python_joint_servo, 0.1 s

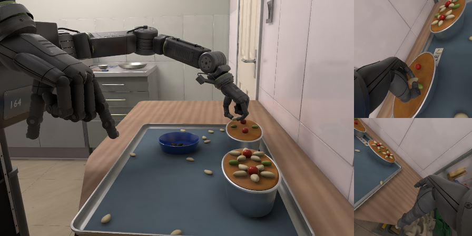R joints 117 88 -96 132 82 -76 39, 418 -309 1166, 0 0 -100, 99 13 0, 61, tips 12 -11 103, 13 89 104, 5 36 62, -8 33 55, -18 33 50. L joints 98 52 -111 84 95 -39 2, 618 259 1015, 0 -1 -100, -88 48 0, 4, tips 15 -26 90, 15 -49 92, 5 -36 58, -8 -34 51, -18 -34 46. Torso joints 784. Base. Camera 607 -600 1273, -19 94 -28, 98 19 -2
right.servo_j([2.047, 1.534, -1.672, 2.306, 1.438, -1.320, 0.677])
right.gripper.move(0.061)
right.move_thumb(0.012, -0.011, 0.103)
right.move_index(0.013, 0.089, 0.104)
right.move_middle(0.005, 0.036, 0.062)
right.move_ring(-0.008, 0.033, 0.055)
right.move_little(-0.018, 0.033, 0.050)
left.servo_j([1.707, 0.914, -1.939, 1.473, 1.665, -0.675, 0.040])
left.gripper.move(0.004)
left.move_thumb(0.015, -0.026, 0.090)
left.move_index(0.015, -0.049, 0.092)
left.move_middle(0.005, -0.036, 0.058)
left.move_ring(-0.008, -0.034, 0.051)
left.move_little(-0.018, -0.034, 0.046)
torso.move(0.784)
base.move(0.000, 0.000, 0.000)

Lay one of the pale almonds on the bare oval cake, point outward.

right.move_thumb(0.012, -0.010, 0.104)
right.move_little(-0.018, 0.033, 0.049)
left.servo_j([1.701, 0.921, -1.951, 1.414, 1.617, -0.673, 0.127])
left.gripper.move(0.000)
left.move_thumb(0.015, -0.029, 0.089)
left.move_index(0.016, -0.047, 0.091)
